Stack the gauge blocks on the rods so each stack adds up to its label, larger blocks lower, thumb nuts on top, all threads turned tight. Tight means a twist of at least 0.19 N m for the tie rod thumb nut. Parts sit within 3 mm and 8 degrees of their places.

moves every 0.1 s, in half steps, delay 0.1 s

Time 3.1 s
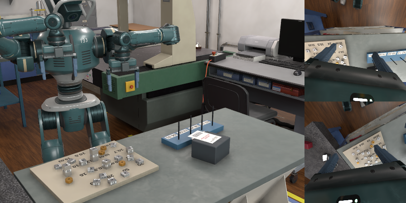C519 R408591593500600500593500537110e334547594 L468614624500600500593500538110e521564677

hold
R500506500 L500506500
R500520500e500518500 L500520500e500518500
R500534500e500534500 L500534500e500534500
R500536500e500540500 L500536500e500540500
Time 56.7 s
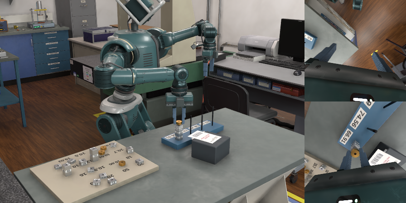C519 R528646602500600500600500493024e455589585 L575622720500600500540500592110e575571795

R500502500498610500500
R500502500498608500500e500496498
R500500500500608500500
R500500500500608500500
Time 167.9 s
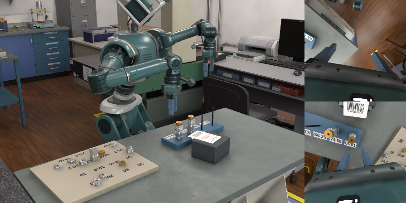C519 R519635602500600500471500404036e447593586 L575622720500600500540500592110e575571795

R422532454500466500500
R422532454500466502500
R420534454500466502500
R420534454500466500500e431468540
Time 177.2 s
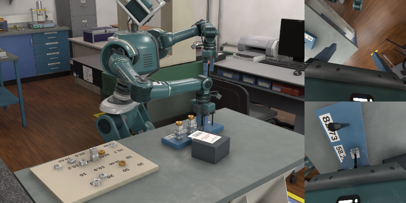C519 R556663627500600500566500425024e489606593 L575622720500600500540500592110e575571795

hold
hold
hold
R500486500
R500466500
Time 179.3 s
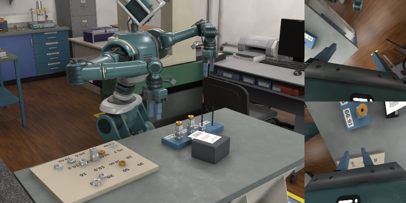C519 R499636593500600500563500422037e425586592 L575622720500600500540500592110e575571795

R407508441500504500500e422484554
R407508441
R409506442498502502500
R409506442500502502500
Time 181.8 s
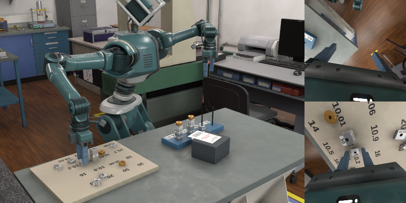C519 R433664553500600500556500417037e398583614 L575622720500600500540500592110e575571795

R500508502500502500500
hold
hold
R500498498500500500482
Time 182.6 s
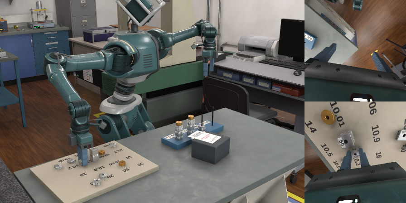C519 R433666553500600500556500417023e398584614 L575622720500600500540500592110e575571795

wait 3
R500486500
R500468500e494500508
R500438500e489494515
R504414501e491484514
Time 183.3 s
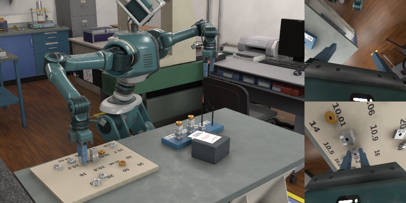C519 R433661553500600500556500417023e398583615 L575622720500600500540500592110e575571795

R514402509e491486514
R526402517
R548420530
R569444544500498500500
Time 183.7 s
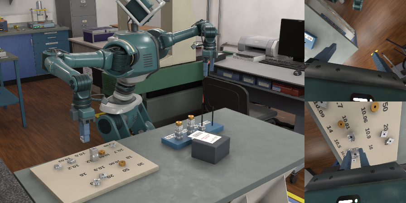C519 R437640556500600500556500417023e396580618 L575622720500600500540500592110e575571795

R583468551
R590486554502498500500
R592496555502496500500e522508470
R591498558e529510465
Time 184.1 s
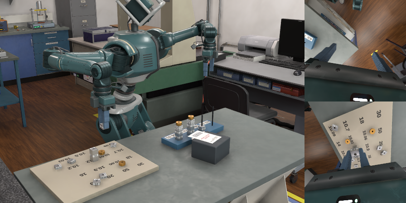C519 R456633567500600500557500418023e398578615 L575622720500600500540500592110e575571795

R591498558500498500500e531512462
R591498558500496498500
R593496557
R593496557502498500500
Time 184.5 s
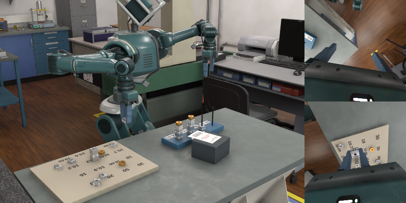C519 R476633579500600499559499420023e405581607 L575622720500600500540500592110e575571795

R592498555502498500500
R590498556500496500500
R591496558
R591496558502498498500
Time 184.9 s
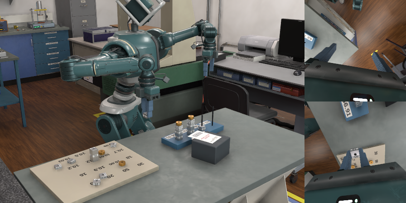C519 R497632592499600500561500421023e420584595 L575622720500600500540500592110e575571795

R592496555502498498500
R592496555500496500500
R593498557500496500500e612522477
R593498557
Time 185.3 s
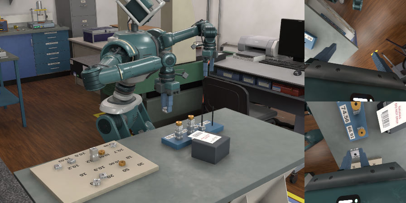C519 R517631604499600500563500422023e443591586 L575622720500600500540500592110e575571795

R590496556500498498500
R590496556500496498500
R591498558
R591500558502496500500e606496523
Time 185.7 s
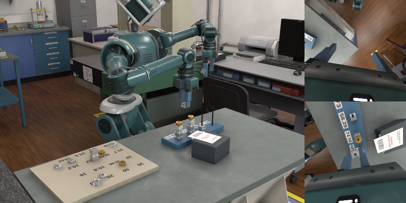C519 R537630616500600500565500424023e469595585 L575622720500600500540500592110e575571795

R579504550e585484524
R565508541500498498500e567492524
R543512527500498498500e543498517
R523514513e521504510
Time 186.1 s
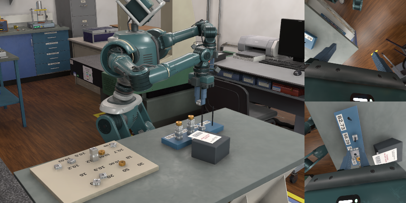C519 R554632626500600500566500425023e489594591 L575622720500600500540500592110e575571795

R509508504
hold
hold
hold
hold
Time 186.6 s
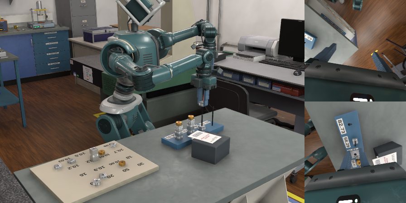C519 R556633627500600500566500425023e491594592 L575622720500600500540500592110e575571795

R500510500
R500520500
R500532500
R500540500
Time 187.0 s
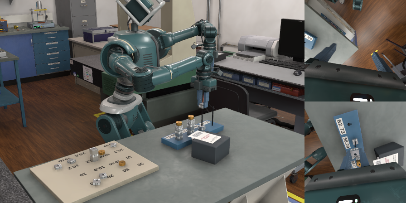C519 R556636627500600500566500425023e491595592 L575622720500600500540500592110e575571795

R498538500
R500530500
R500520500
R500512500
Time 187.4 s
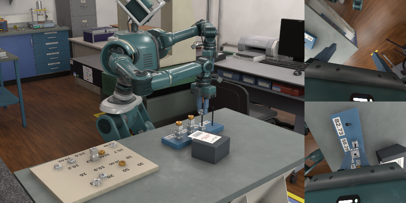C519 R556644627500600500566500425023e490599592 L575622720500600500540500592110e575571795

R500506500
hold
hold
hold
R500508500
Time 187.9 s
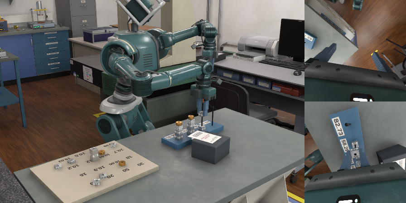C519 R556645627500600500566500425023e490599592 L575622720500600500540500592110e575571795

R500520500
R500534500
R500544500
R500542500
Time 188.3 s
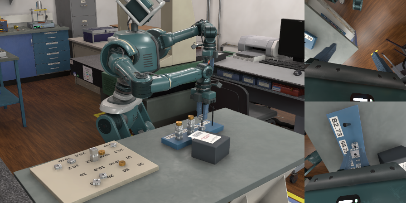C519 R556651627500600500566500425023e490601592 L575622720500600500540500592110e575571795

R498534502
R500522500
R500514500
hold
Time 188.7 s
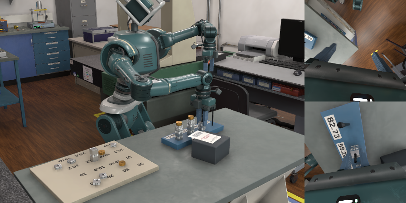C519 R556658627500600500566500425023e489604593 L575622720500600500540500592110e575571795

hold
R500500500500500500513
hold
hold
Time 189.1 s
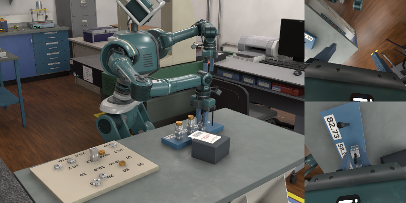C519 R556658627500600500566500425032e489604593 L575622720500600500540500592110e575571795

hold
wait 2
R500486500
R500468500
R498440498
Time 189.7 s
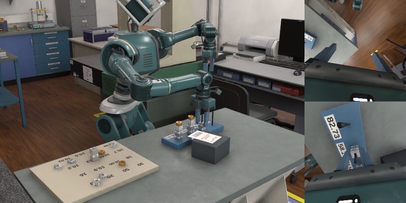C519 R556657627500600500566500425036e489604593 L575622720500600500540500592110e575571795

R493420495
R477416487
R458428477
R434454463500498500500
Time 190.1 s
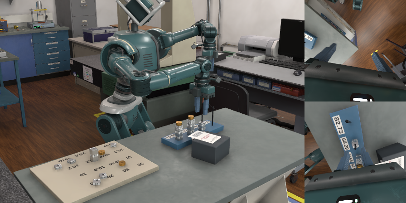C519 R553641626500600500566500425036e488598591 L575622720500600500540500592110e575571795

R416480455500496502500
R407498451500494502500
R407508451500494500500
R409512451500494500500
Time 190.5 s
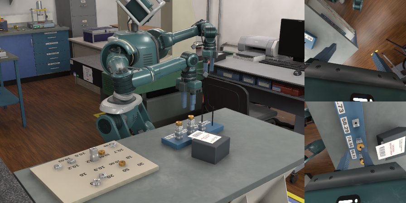C519 R536635617500600500568500427036e469595586 L575622720500600500540500592110e575571795

R409512451500494502500
R407512451500492502500
R407512451500492500500
R407512451500494500500
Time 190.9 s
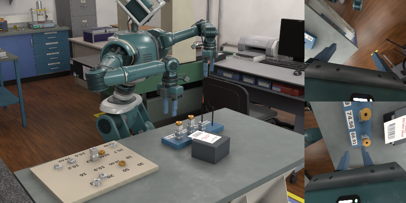C519 R516638606500600500572500431036e444591586 L575622720500600500540500592110e575571795

R409512453500494502500
R409510451498494502500e406474546
R409510451498494502500e409480551
R407510451500492500500e417476560
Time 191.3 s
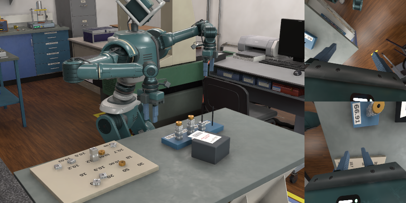C519 R495641596500600500575500434036e420585595 L575622720500600500540500592110e575571795

R407512451500492500500e424476562
R409512451500494502500
R411510450500494500500
R407512451500492500500
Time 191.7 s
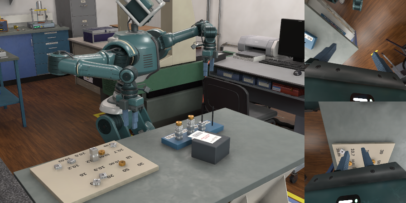C519 R475643585500600500578500438036e404580608 L575622720500600500540500592110e575571795

R407510451500492502500e461492548
R409510451498494502500e470498540
R409512451498494500500e475498536
R407512451500492500500e480498531
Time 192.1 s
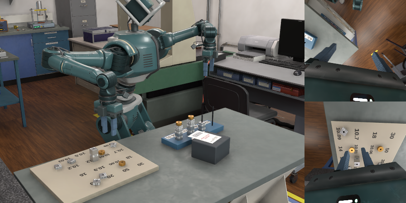C519 R454646575500600500582500442036e395578619 L575622720500600500540500592110e575571795

R409512451500492502500e486502522
R411518450500494502500e492504512
R414526454500494500500e495510505
R428534463498492500500
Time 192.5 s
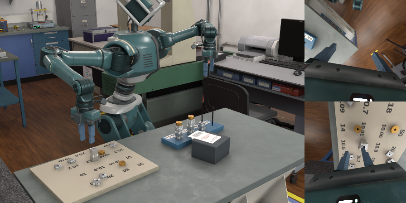C519 R434649564500600501584500446036e392578624 L575622720500600500540500592110e575571795

R446540471498492500500
R471536482
R490526494500498500500
R498512500500498502500
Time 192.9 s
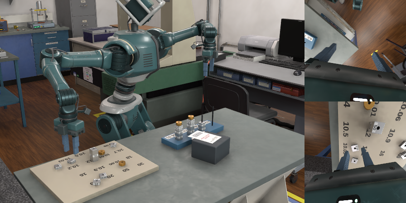C519 R422657558501600500587500450036e392581623 L575622720500600500540500592110e575571795

hold
R500500500
hold
hold
R500508500
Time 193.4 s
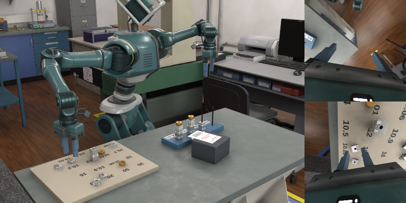C519 R421659558500600500587500451036e392581623 L575622720500600500540500592110e575571795

R500516500
R500526500
R500532500e501516496
R500526500e501516496
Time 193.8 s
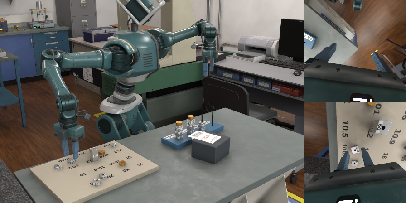C519 R421662558500600500587500451036e393582622 L575622720500600500540500592110e575571795

R500516500e502506498
hold
hold
hold
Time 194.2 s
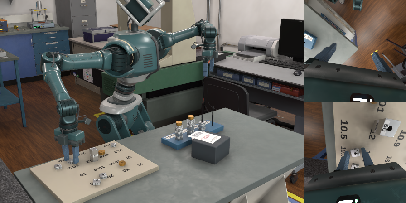C519 R421666558500600500587500451036e393584621 L575622720500600500540500592110e575571795

R500500500500500500483
R500502500
hold
hold
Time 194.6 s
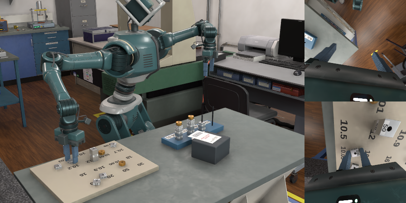C519 R421666558500600500587500451024e393584621 L575622720500600500540500592110e575571795

hold
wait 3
R500486500
R504468501
R514446509
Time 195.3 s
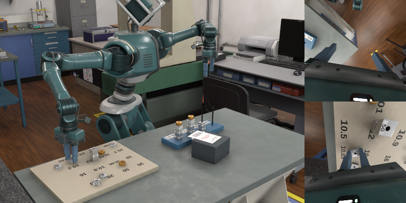C519 R422664558500600500587500451024e393583621 L575622720500600500540500592110e575571795

R528428516
R551428527500502500500
R572442537e499488504
R584460545500504500500e502496498
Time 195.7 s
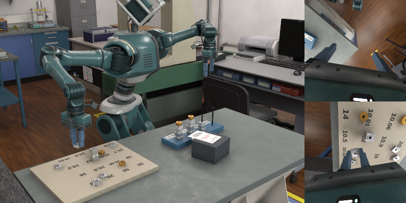C519 R430650562500600500587500450024e392578624 L575622720500600500540500592110e575571795

R589474548500506498500
R591482549502508500500
R593486549502508500500
R593490549500506500500
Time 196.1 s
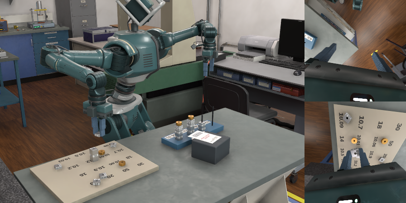C519 R450644572500600500584500446024e394577622 L575622720500600500540500592110e575571795

R593490549500506498500e528514459
R593490549502508498500
R593488549502508500500
R593490549500506500500
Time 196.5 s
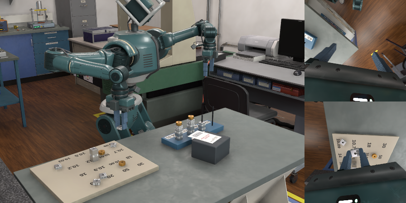C519 R470641583500600500581500442024e400579612 L575622720500600500540500592110e575571795

R593490549500506498500
R591488549500508498500
R591488549500508500500
R593490549500506500500
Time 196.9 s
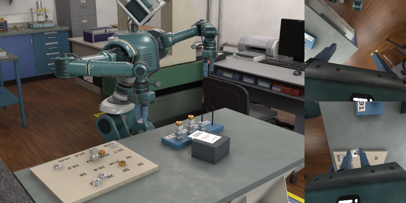C519 R491639594500600500578500438024e414582599 L575622720500600500540500592110e575571795

R593490549502506500500
R593490549502508498500
R593488549500508498500
R593488549500506500500e618524478
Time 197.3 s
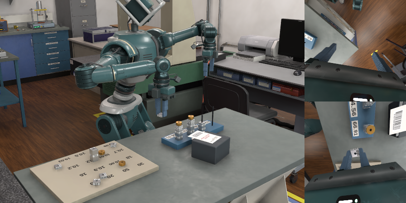C519 R512636604500600500575500434024e436590588 L575622720500600500540500592110e575571795

R593488549500506500500e618512488
R593488549500508498500e612512497
R591490549500508498500
R593492549502506500500
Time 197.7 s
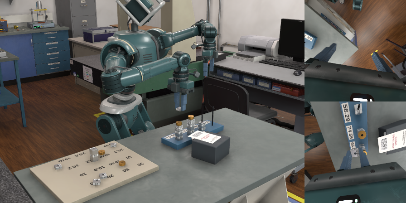C519 R532633615500600500571500430024e462594585 L575622720500600500540500592110e575571795

R591492549500506500500
R579498544500506498500
R566504537500506498500
R542508523
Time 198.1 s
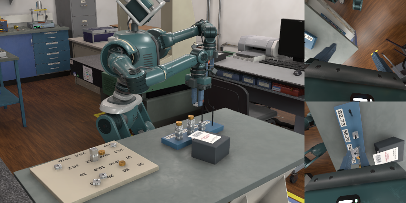C519 R551633625500600500568500427024e485596590 L575622720500600500540500592110e575571795

R523512511500504498500
R509510504
hold
hold
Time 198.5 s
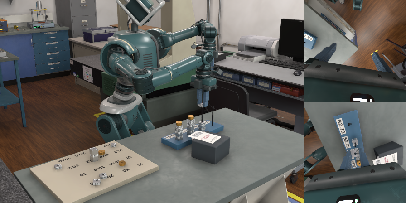C519 R556635627500600500566500425024e491597592 L575622720500600500540500592110e575571795

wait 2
R500508500
R500518500
R500530498
R500540498
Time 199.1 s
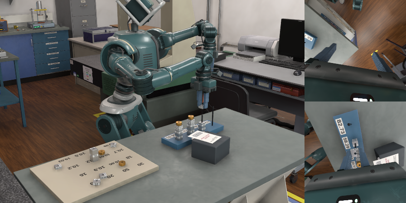C519 R556637627500600500566499425024e491598592 L575622720500600500540500592110e575571795

R500538500
R500530500
R500520502
R500512500
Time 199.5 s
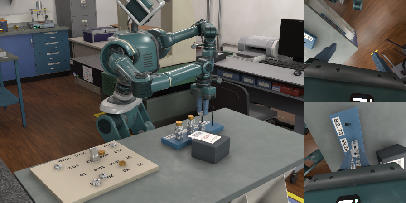C519 R556645627500600500566500425024e490601592 L575622720500600500540500592110e575571795

R500506500
hold
hold
R500510500
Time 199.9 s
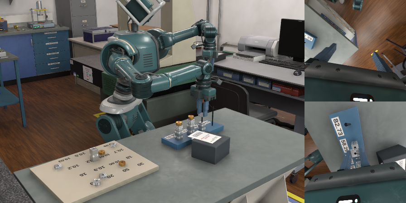C519 R556646627500600500566499425024e490602592 L575622720500600500540500592110e575571795

R500522500
R500532500
R500534500
R500526500
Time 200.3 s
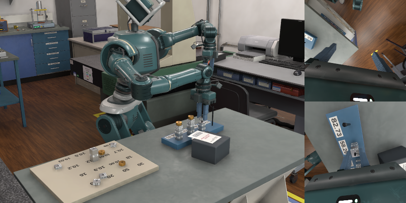C519 R556651627500600500566500425024e490603593 L575622720500600500540500592110e575571795

R500516500
hold
hold
hold
R500502500500500502512
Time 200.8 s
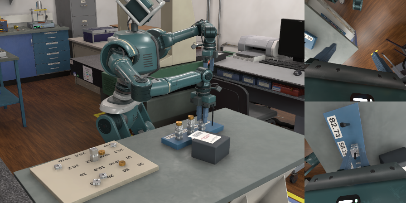C519 R556654627500600500566500425024e489605593 L575622720500600500540500592110e575571795

hold
hold
hold
hold
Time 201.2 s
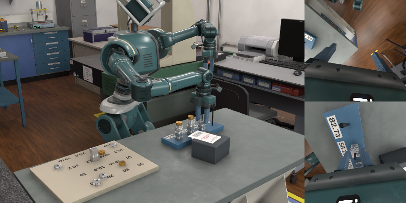C519 R556654627500600500566500425036e490605593 L575622720500600500540500592110e575571795

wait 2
R500484500
R498466498
R492440492
R482420482
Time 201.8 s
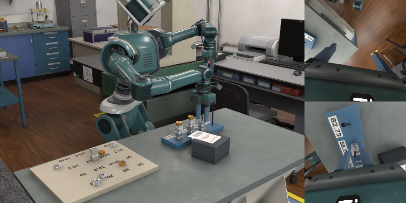C519 R555651627500600500566500425036e490604593 L575622720500600500540500592110e575571795

R463422463
R445440445
R431468431500502500500
R426490424500504500500
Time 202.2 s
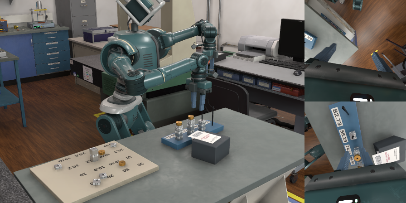C519 R548635619500600500566500425036e481597588 L575622720500600500540500592110e575571795

R426508424500506500500
R426516426500508500500
R424520425500508502500
R424520425500508502500
